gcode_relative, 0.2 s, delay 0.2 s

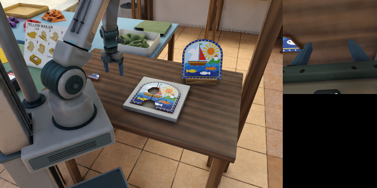R 316 332 65, 0 0 -100, 66 -75 0, 80. Base. Camera 65 -648 690, 30 73 -62, 91 -41 -3

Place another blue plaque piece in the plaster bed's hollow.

G91 G1 X-33.2 Y29.9 Z-9.6 A0.2 B0.1 C8.9 S79.8
